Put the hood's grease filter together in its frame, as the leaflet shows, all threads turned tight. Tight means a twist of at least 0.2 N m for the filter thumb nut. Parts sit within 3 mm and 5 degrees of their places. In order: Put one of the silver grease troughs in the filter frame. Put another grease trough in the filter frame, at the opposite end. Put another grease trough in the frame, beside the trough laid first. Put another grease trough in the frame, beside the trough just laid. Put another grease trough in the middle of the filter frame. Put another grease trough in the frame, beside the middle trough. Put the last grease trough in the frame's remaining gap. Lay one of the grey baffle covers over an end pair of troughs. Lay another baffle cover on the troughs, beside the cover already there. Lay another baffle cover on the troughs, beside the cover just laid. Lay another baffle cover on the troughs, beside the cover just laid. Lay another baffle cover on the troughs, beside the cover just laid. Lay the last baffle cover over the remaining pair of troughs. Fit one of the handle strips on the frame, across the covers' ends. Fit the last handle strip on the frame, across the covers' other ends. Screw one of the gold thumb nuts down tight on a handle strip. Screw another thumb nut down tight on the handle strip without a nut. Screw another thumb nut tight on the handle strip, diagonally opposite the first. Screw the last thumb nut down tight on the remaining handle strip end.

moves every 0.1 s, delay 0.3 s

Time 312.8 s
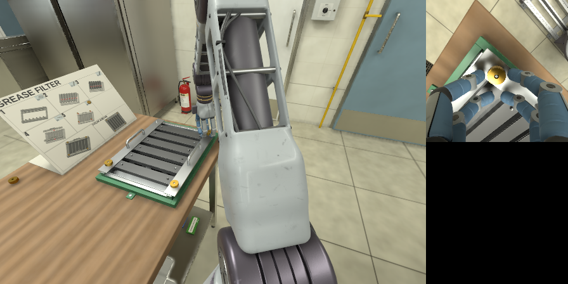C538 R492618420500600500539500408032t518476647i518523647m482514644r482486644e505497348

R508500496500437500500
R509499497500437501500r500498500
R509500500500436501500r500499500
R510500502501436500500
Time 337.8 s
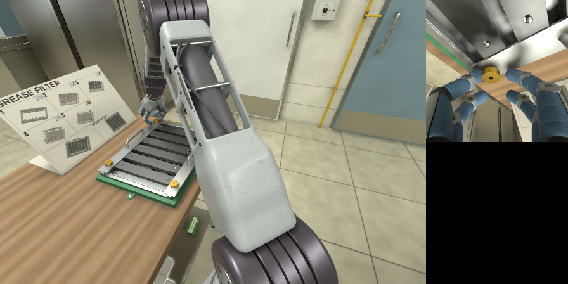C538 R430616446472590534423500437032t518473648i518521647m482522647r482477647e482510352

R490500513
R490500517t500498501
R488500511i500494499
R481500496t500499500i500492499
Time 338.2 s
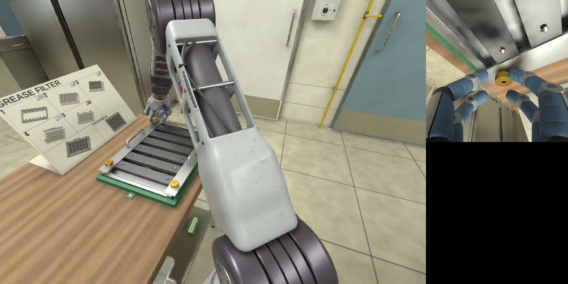C538 R435616449472590533422500437029t519480646i518526647m482522647r482477647e484511354

R484500485i500493499
R499500485i500499500
R510500487i500501500
R510500483
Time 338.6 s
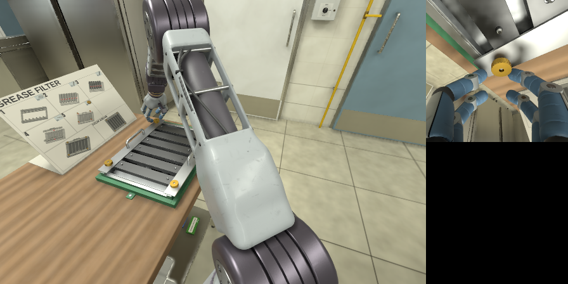C538 R429616452473590533422500437028t519478647i518522647m482522647r482477647e481515356

R512500489t501505499
R519500504t501507498i500501500
R516501515t500507498
R501501514t500501500
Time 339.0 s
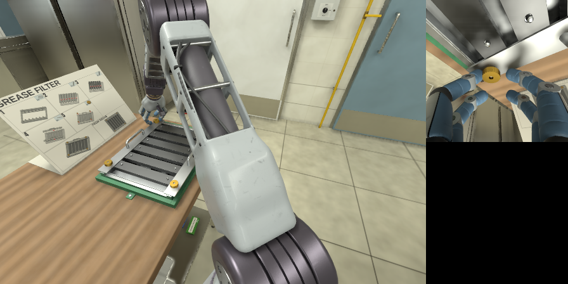C538 R430616446472590534423500437032t518473648i518521647m482522647r482478647e482510352

R489500513t500499501
R490499517i500496500
R489500511t500499500i500494499
R481500496
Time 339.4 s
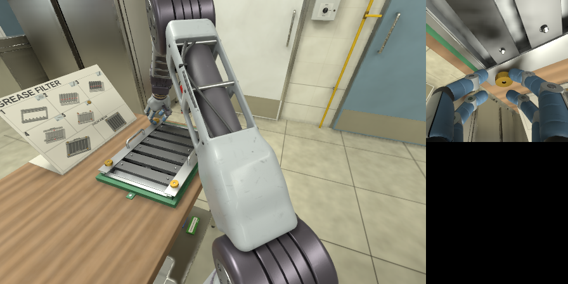C538 R435616449472590533422500437029t519480646i518525647m482522647r482478647e484511354

R479500486i500493499
Ri500499500
R497500497i500501500
Rt500504499
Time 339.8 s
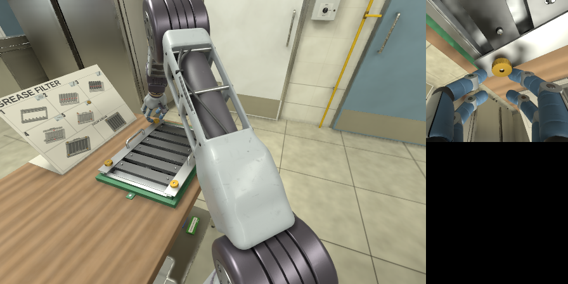C538 R429616452473590534422500437028t519478647i518522647m482522647r482478647e481515356

hold
R501501499t500505499
R507501496t500506499
R513500492t500506498
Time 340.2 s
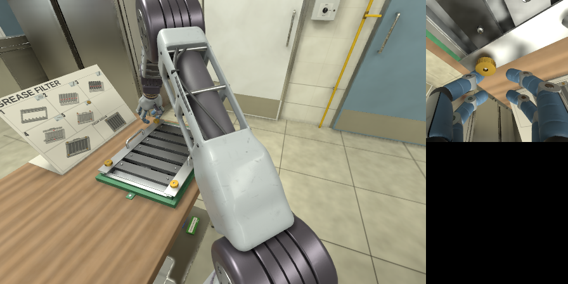C538 R426616450473590534422500437031t518475647i518522647m482522647r482478647e479514354

R514500486t500507498
R511500483
R514500495t501509497
R519500510t501510497
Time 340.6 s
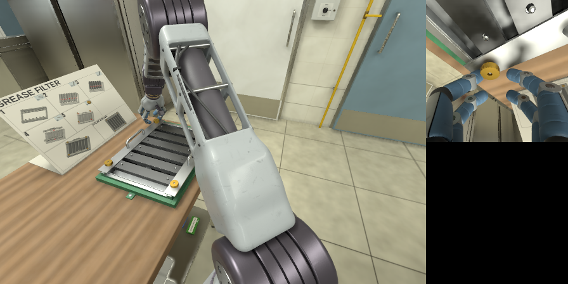C538 R429616448472590534423500437031t518474648i518522647m482522647r482478647e481512354

R510501516t501505499
R495500513t500498501
R487499515t500495502
R490500516i500495500
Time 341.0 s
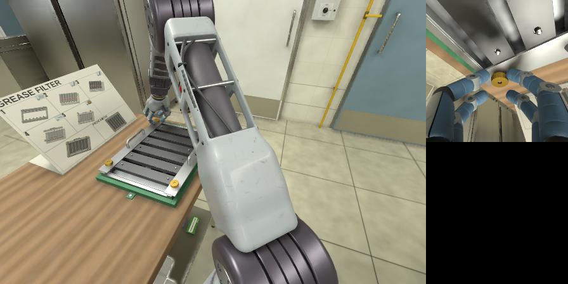C538 R436616448473590534422500437024t519483645i518523647m482522647r482478647e484509353

R485500504i500493499
R481500489
R490500484
R506500487i500500499
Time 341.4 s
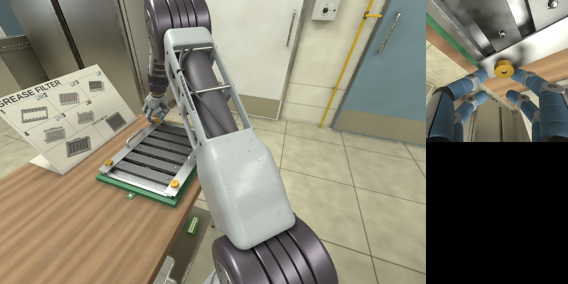C538 R432616453473590534422500437031t519479647i518526648m482522647r482478647e482514356

R511500485t500503499i500501500
R510500484
R514501496t500506498
R519500511t500507498
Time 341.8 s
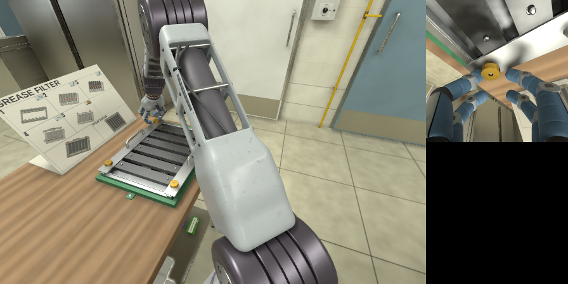C538 R429616448473590534422500437030t518474648i518520646m482522647r482478647e481512354

R510501516t500503499i500501500
R495500513t500499500
R488500515
R490500516i500495500
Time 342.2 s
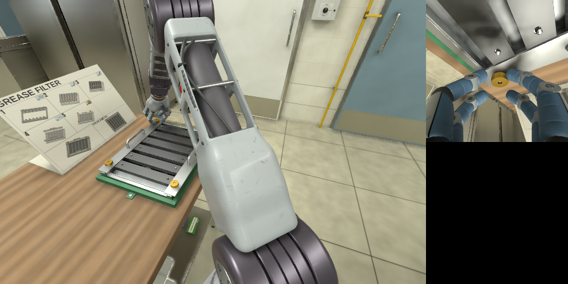C538 R435616448473590534422500437027t518479646i518523647m482522647r482478647e484510353

R485500504i500493499
R480500488i500492499
R490500483i500496499
R506500487i500500499
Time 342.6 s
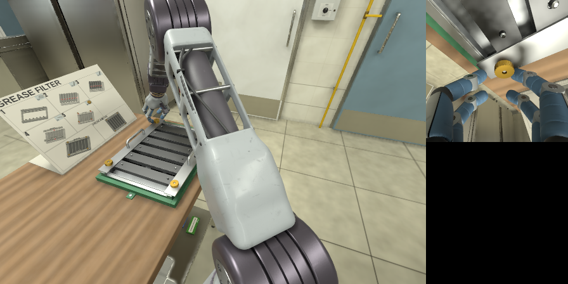C538 R431616453473590534422500437032t518478646i518526647m482522647r482478647e482514356

R512500486i500501500
R510500484t501505500
R515500496t501507499i500501501
R519500511t501508499
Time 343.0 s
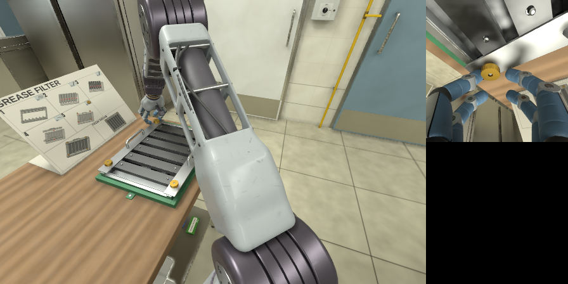C538 R429616448472590534423500437030t518474647i518520646m482522647r482478647e481512354

R510501516t500503499
R494501513t500499500
R488500515
R490500516i500495499
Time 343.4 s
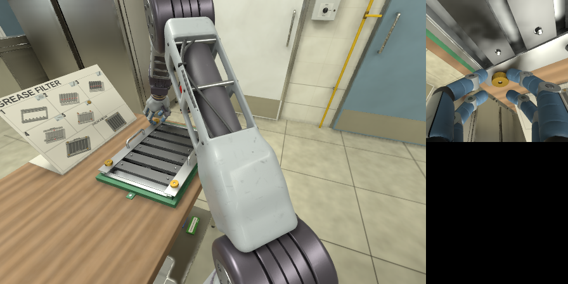C538 R435616448473590534422500437027t519480647i518523647m482522647r482478647e484510353

R486500504i500494498
R480500489i500492498
R490499484i500496499
R506500487i500500501
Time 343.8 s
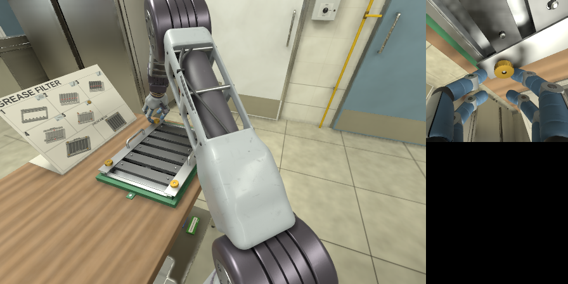C538 R431616453473590534422500437031t519479647i518526648m482522647r482478647e482514356

R512501485
R510500484
R514500496t500506499i500501500
R519500511t500507498
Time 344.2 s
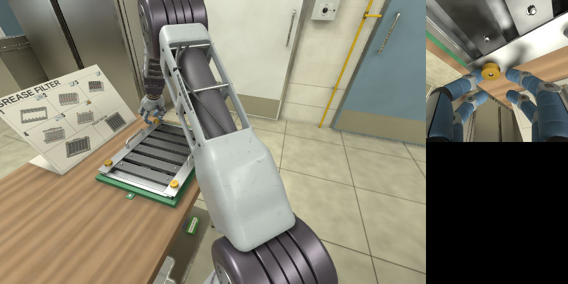C538 R429616448472590534422500437030t518474648i518521647m482522647r482478647e481512354

R510501516t500503499
R495500513t500499500
R488500515
R490500516i500495499
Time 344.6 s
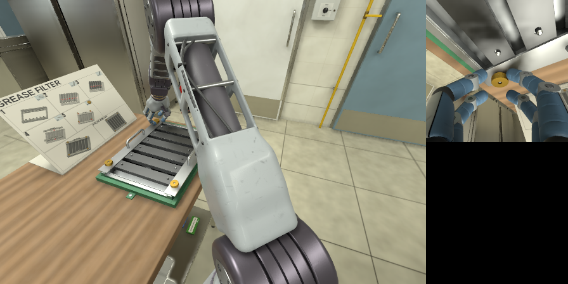C538 R435616448473590534422500437027t519480646i518523647m482522647r482478647e484510353

R485500504i500493498
R479500489i500492498
R482500487i500496499
R493500494i500500501
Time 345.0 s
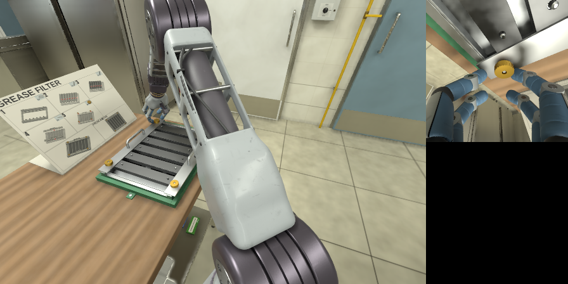C538 R432616453473590534422500437031t519478647i518526648m482522647r482478647e482514356

hold
Rt500504499
Rt500505499i500501500
R504501497t500506499
R510501494
